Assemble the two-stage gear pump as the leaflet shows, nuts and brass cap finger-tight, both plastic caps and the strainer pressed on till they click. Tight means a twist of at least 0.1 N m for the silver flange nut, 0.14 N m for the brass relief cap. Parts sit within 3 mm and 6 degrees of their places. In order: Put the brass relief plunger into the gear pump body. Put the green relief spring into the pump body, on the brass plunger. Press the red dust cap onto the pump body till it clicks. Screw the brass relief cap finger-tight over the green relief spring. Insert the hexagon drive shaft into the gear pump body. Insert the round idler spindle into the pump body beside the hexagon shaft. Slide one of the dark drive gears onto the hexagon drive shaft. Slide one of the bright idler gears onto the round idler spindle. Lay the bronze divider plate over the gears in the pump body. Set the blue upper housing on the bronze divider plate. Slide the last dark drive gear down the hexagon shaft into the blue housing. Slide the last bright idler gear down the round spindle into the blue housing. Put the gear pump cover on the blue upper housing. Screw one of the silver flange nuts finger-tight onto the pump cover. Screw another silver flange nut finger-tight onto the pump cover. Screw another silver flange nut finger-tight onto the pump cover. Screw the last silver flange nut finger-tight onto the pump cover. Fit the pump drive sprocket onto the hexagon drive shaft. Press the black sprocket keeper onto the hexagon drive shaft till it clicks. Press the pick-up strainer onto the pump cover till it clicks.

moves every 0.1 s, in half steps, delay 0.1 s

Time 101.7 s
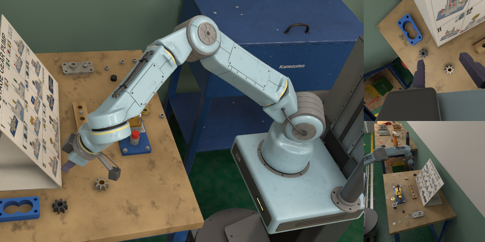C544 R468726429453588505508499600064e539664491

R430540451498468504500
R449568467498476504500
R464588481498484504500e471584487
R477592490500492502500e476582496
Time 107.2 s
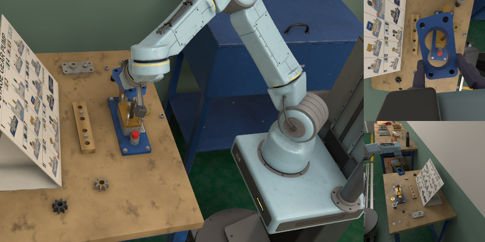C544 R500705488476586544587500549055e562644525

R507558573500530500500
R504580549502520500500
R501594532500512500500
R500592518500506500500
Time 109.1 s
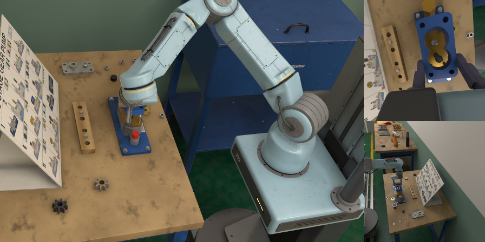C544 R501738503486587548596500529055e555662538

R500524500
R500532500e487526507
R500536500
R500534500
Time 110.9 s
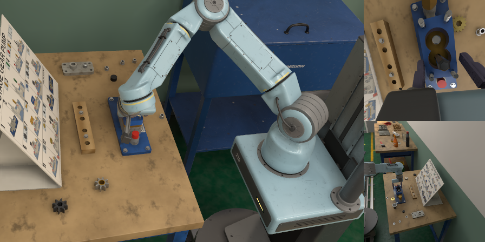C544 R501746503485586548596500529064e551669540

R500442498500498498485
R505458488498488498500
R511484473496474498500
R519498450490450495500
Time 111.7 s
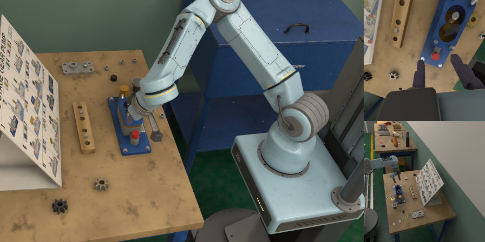C544 R507736485470592524561499580049e557662541

R515502407492396479500e482522494
R506502416496404482500e478514480
R499502428500410482500
R494500437504416482500
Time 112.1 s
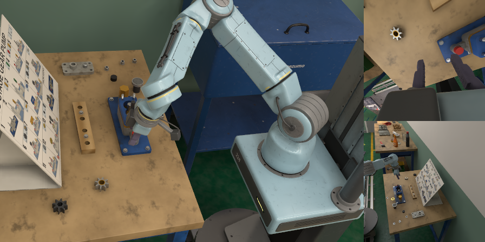C544 R509737466476597498491499600049e553666540

R487500441505418484500
R485500444507420487500
R479500450509422487500e465516445
R472500453511422489500
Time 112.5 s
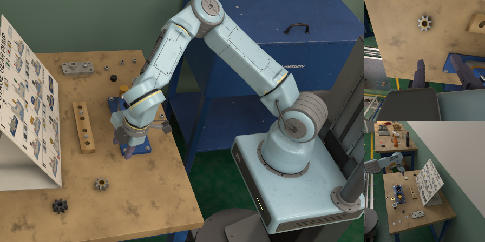C544 R506737453491599493435500576049e546669531

R468502457513424491500
R464500460514424495500
R457500462514422495500
R451500463514422497500
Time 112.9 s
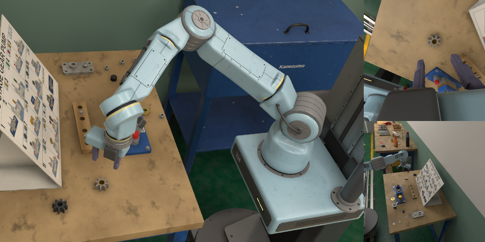C544 R499737444500600500404500528049e540670516

R443500465516422501500
R437504466516420503500
R431522467516420505500
R429546469513424507500
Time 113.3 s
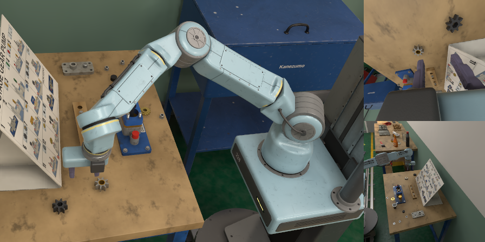C544 R486738436497599511405500470049e536671498

R438566476511438507500
R451574485507454507500
R469562491506470505500
R482542496504482504500
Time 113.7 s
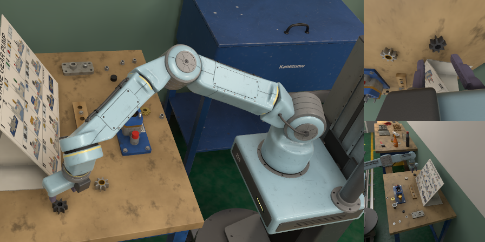C544 R474751432488598516425501434049e532681486

R490522497
hold
R498504500498498500500
hold
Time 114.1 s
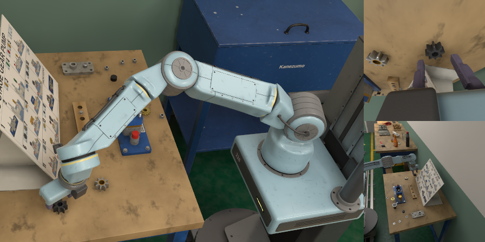C544 R473755431485598516429501430049e531685484

R500500502500500500500
hold
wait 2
R500508498
R500518498
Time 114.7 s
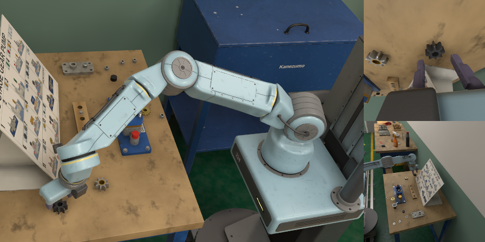C544 R473755432485598515429501430049e531685484

R498522498502502500500
R498518496
R498512496500500500500
hold
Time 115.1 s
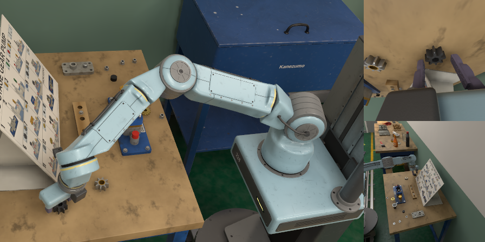C544 R472759431486598516428501430049e530688483

hold
R500498500500500500460
R500500500500500500460
R500500500500500500460
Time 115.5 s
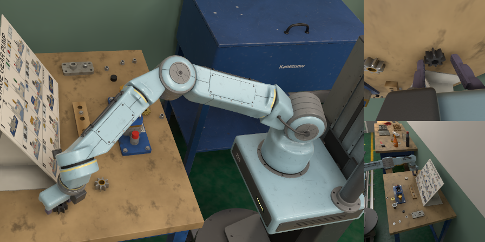C544 R472760431486598516429501430047e530688483

R500500500500500500461
hold
hold
hold
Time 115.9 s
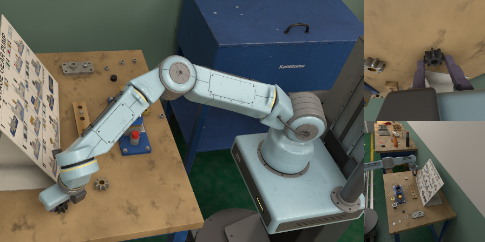C544 R472760431485598516429501430038e530688483

hold
R500482500
R502462502
R509432515500502500500
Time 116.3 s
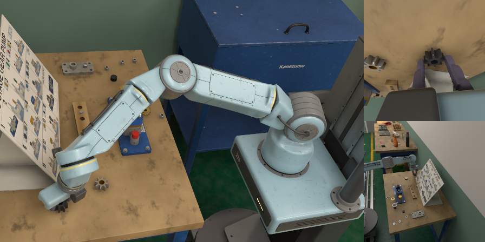C544 R472757431485598516429501430038e530687483

R517412534500506500500e517442538
R530398561500512500500
R542402584500516500500
R553418603500518500500
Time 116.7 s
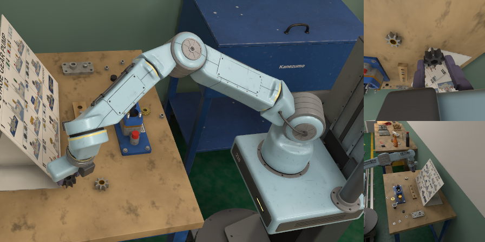C544 R477739440486598517425501434038e534675491

R558438616500520498500
R559466618500522498500
R561488618500522500500
R561500618500522500500
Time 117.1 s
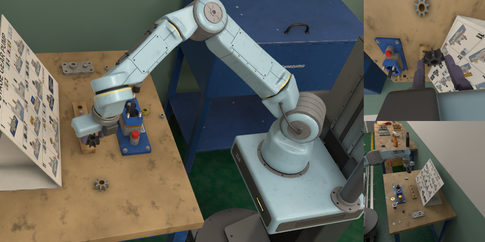C544 R489727464488598518416500446038e545660513

R561502618500522498500
R560500614500520498500e564480590
R558500612500520500500
R551500601500518500500
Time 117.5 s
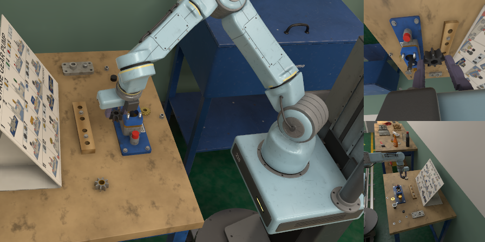C544 R502727489491598520408500460038e558653533

R543500582500516498500
R531500559500512498500
R520500540500508500500
R512502525500504500500
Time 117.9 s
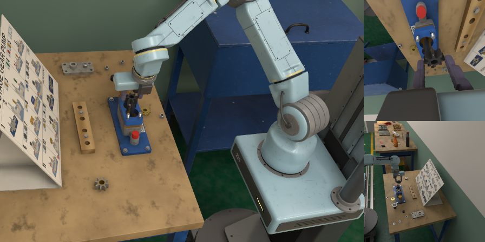C544 R511727505494598520405501470038e570650546

R507502513500502500500
R503506506
R500508502
R500506500
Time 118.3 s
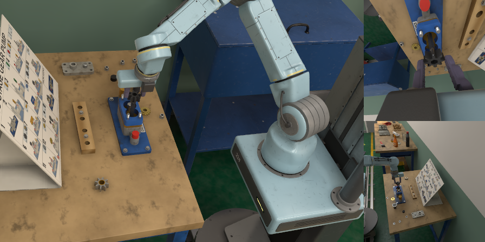C544 R512728508494598520404500471038e573650548

hold
R500500500
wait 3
R500502500
R500506500
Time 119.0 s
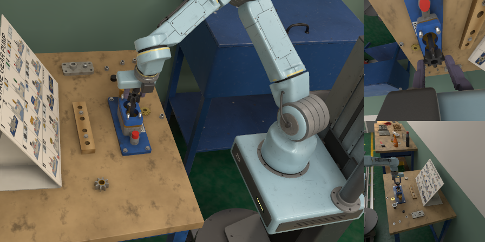C544 R512729508494598520404500471038e573651548

R500512500
R500516500
R500526500
R500534500
